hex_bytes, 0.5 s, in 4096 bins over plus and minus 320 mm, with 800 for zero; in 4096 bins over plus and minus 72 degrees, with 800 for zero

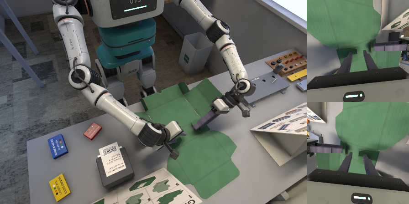R 156 703 281, 54 79 30, -69 62 -38, 44. L 258 705 338, -54 79 -29, -69 -61 -39, 44. Base. Camera 749, 5 83 55, 100 -6 0

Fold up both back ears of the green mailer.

800816827800800800A748017EC827800800800A74800800800
